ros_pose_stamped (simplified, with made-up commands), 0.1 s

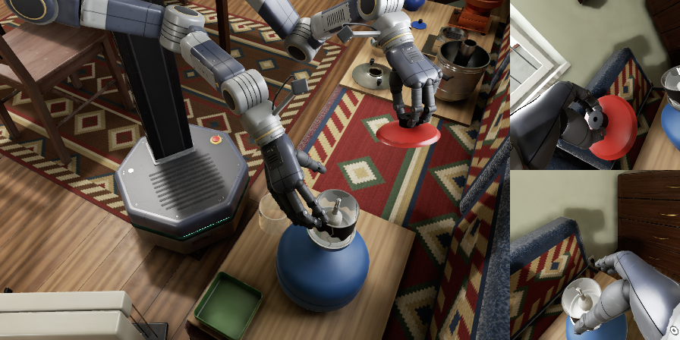R 661 141 393, 39 59 -71, 83 -55 0, 96, tips 15 -12 123, 21 106 124, 4 106 125, -13 107 122, -28 104 102. L 614 370 450, 37 -3 -93, -92 6 -38, 24, tips 14 -26 124, 23 -65 125, 6 -66 125, -10 -43 56, -22 -42 51. Base. Camera 974 -150 976, -56 27 -78, 45 89 -1
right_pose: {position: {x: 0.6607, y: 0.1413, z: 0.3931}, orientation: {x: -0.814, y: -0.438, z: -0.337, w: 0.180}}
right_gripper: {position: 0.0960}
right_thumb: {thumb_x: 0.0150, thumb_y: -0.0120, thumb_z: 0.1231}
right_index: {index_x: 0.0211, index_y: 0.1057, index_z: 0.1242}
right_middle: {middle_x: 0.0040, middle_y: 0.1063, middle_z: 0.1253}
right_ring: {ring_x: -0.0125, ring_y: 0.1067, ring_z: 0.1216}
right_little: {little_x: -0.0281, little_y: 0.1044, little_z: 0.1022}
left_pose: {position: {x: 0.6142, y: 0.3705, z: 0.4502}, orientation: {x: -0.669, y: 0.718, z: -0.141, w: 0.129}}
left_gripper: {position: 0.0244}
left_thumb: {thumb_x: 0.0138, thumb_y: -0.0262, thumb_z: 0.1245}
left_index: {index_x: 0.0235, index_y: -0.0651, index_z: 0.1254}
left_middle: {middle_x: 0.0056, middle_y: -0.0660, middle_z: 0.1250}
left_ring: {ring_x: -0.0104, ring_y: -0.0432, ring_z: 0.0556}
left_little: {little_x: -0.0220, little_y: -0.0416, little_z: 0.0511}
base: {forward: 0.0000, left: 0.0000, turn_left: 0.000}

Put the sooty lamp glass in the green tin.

right_pose: {position: {x: 0.6595, y: 0.1398, z: 0.3924}, orientation: {x: -0.814, y: -0.438, z: -0.337, w: 0.180}}
left_pose: {position: {x: 0.6141, y: 0.3703, z: 0.4505}, orientation: {x: -0.669, y: 0.718, z: -0.141, w: 0.129}}
left_gripper: {position: 0.0093}
left_thumb: {thumb_x: 0.0159, thumb_y: -0.0461, thumb_z: 0.1192}
left_index: {index_x: 0.0224, index_y: -0.0553, index_z: 0.1226}
left_middle: {middle_x: 0.0058, middle_y: -0.0578, middle_z: 0.1218}
left_ring: {ring_x: -0.0102, ring_y: -0.0427, ring_z: 0.0558}
left_little: {little_x: -0.0214, little_y: -0.0411, little_z: 0.0514}
